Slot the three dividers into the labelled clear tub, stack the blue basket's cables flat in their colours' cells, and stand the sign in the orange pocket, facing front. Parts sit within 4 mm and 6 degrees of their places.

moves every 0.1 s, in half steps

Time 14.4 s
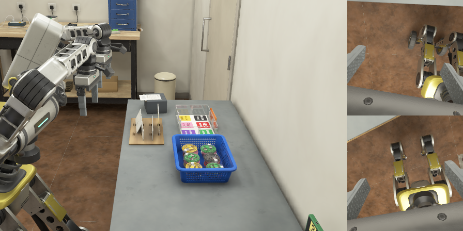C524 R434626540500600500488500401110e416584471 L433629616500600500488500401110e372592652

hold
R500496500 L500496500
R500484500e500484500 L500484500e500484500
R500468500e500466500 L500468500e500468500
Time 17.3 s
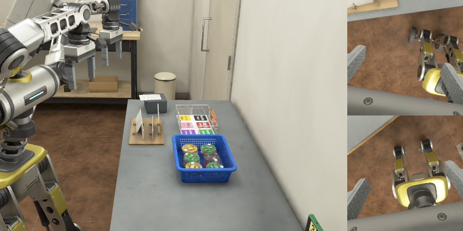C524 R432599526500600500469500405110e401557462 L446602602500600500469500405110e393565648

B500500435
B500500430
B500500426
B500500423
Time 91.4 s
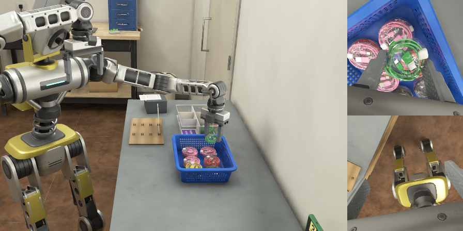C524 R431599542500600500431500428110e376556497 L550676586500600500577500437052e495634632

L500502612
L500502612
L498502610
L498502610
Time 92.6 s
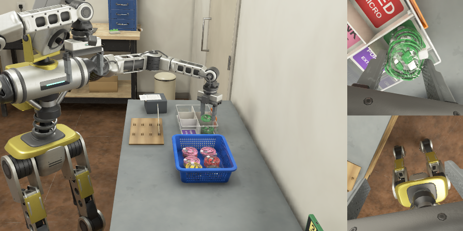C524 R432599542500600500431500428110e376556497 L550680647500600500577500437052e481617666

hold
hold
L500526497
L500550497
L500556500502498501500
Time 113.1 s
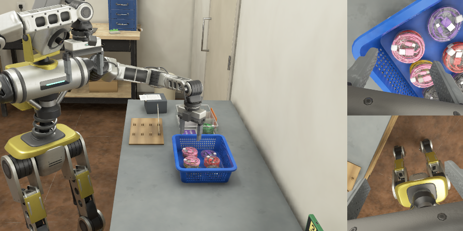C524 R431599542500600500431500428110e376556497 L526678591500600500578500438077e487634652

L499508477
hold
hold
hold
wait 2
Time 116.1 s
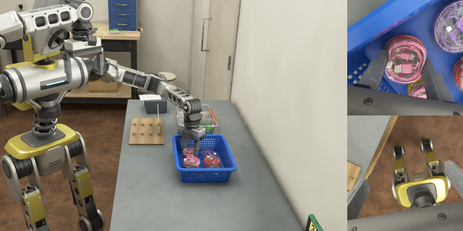C524 R431599542500600500431500428110e376556497 L527696589500600500577500437052e486640649

hold
L500490500500500500497
L500464500
L500434503
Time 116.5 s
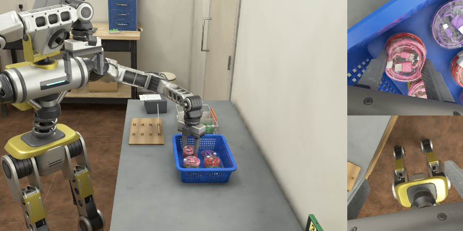C524 R432599542500600500431500428110e376556497 L527691589500600500577500437050e487639649

L500416510
L498416526
L498444560
L500478592
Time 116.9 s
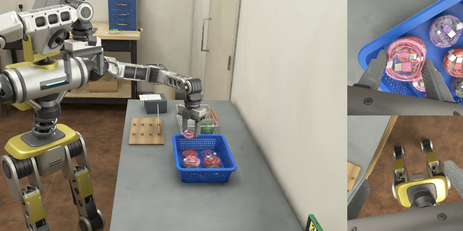C524 R431599542500600500431500428110e376556497 L527677596500600500577500437050e486631655

L499496606
L498500608
L498500608
L498500610
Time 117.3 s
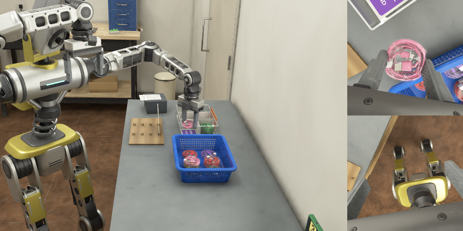C524 R431599542500600500431500428110e376556497 L526677619500600500577500437050e477607670

L500500612
L500500612
L498500610
L498502610
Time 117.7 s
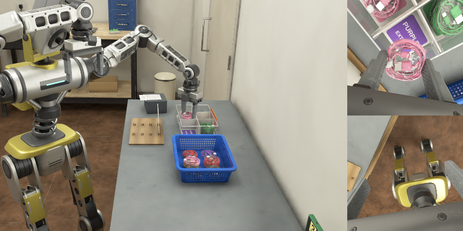C524 R431599542500600500431500428110e376556497 L526677646500600500577500437050e469590673

L498502610
L498506600
L498516570
L498520540
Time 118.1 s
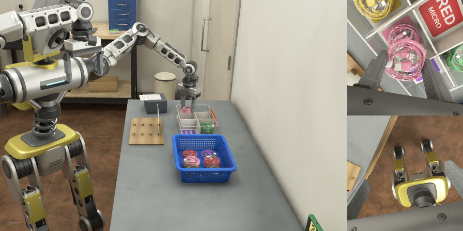C524 R431599542500600500431500428110e376556497 L526679664500600500578500437050e464588675

L500514517
hold
hold
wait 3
L498500499
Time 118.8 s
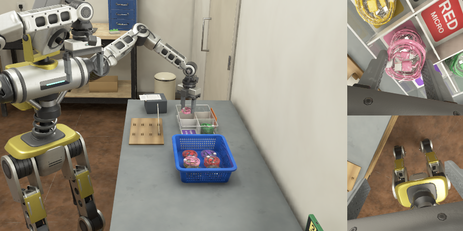C524 R431599542500600500431500428110e376556497 L526680666500600500577500437050e465589675

hold
hold
L500518500
L500540500500498500500
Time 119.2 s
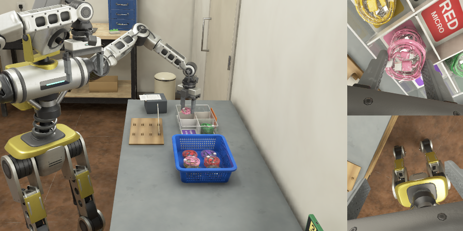C524 R431599542500600500431500428110e376556497 L526681666500600500577500437050e465589675

L502554501
L502554501
L500546500
L498532499498500499515
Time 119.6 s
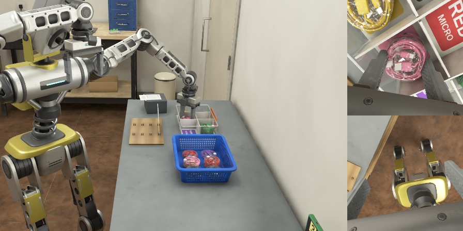C524 R432599542500600500431500427110e376556497 L526693666500600500578500437050e469595675

L500516500
hold
hold
hold
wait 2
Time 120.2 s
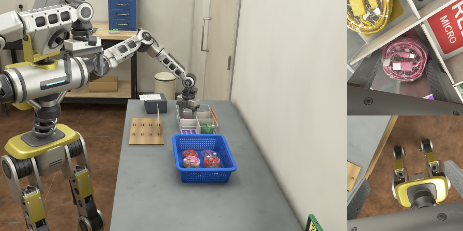C524 R431599542500600500431500428110e376556497 L526695666500600499578500437065e469596674

L500484500
L500464500
L500444500
L501432496e475472507
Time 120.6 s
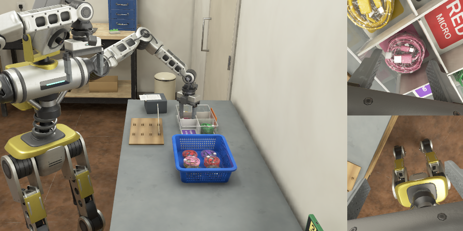C524 R431599542500600500431500428110e376556497 L526688666500600499578499437065e467592675

L505434479
L511444458502500501512
L515468432
L521490414
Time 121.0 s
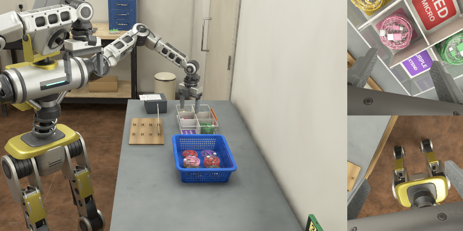C524 R431599542500600500431500428110e376556497 L528676657500600500578500437077e466589675

L524504403
L525504402
L522502402
L522502402
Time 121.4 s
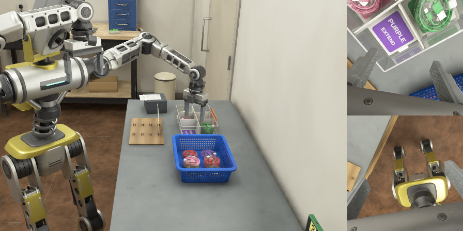C524 R431599542500600500431500428110e376556497 L533677636499600500578501437077e474600671

L525504402
L524504403
L524502403e543612435
L525502402e541586421
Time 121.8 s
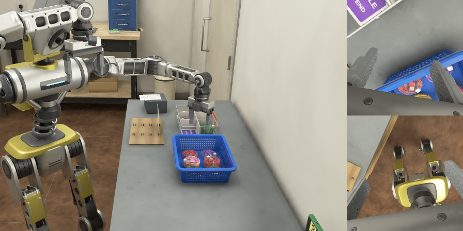C524 R432599542500600500431500427110e376556497 L538677615499600500578501438077e483625662

L524502401501502498500e538568411
L522504402e536548407
L524502401
L524502401
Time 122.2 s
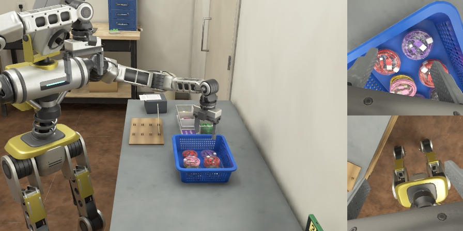C524 R432599542500600500431500428110e376557497 L542678596499600501578501437077e491636641

L524502403
L522504409
L517508430
L512512454
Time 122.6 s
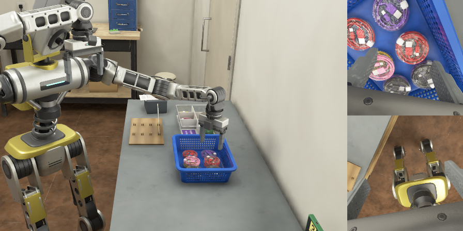C524 R431599542500600500431500428110e376557497 L547678575499600501578501437077e495637622

L507508478
hold
hold
hold
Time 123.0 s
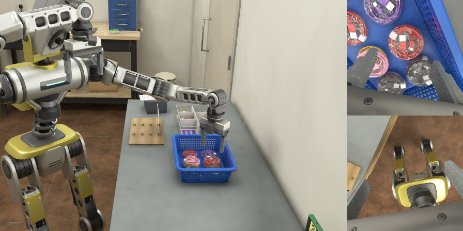C524 R431599542500600500431500427110e376557497 L548679571500600501578501437077e495637619

hold
L503524502
L504548505
L504560505
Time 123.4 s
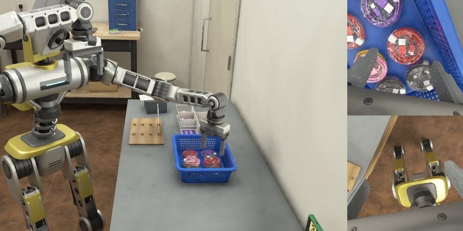C524 R431599542500600500431500428110e376557497 L548685572500600501578501437077e495638619

L503558502498500499500
L503550500
L500540500
L500522500
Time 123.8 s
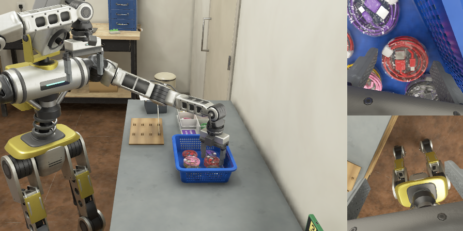C524 R431599542500600500431500428110e376557497 L549695572500600500578500437077e493642618

L500508500
hold
L500500500500500500475
hold
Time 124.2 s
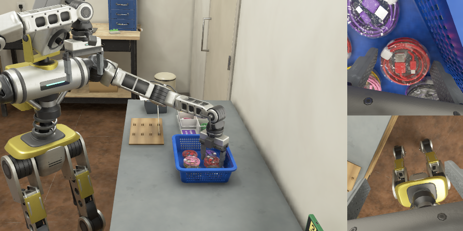C524 R431599542500600500431500428110e376557497 L549697572500600500578500437076e493642618

hold
L500500500500500500497
hold
hold
hold
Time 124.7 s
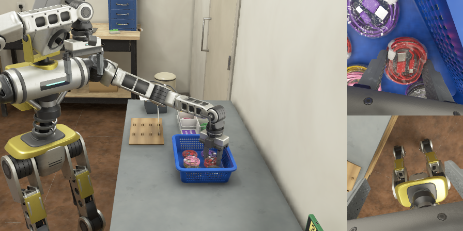C524 R431599542500600500431500428110e376557497 L549697572500600500578500437050e493642618

hold
hold
L500472500
L499440502
L501416506e507476508
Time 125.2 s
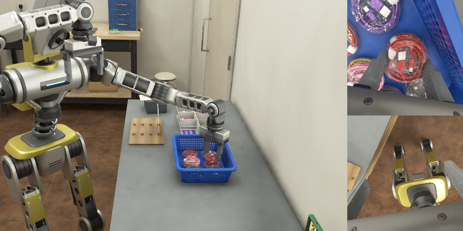C524 R432599542500600500431500428110e376557497 L549688572500600500578500437050e494640619

L501412516
L500436547
L497468578
L496490599
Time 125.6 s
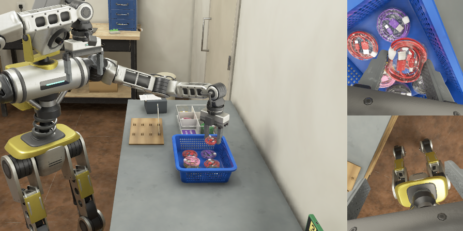C524 R431599542500600500431500428110e376556497 L549677585500600500578500437050e495636628

L497498605
L497500605
L497502605
L498502608
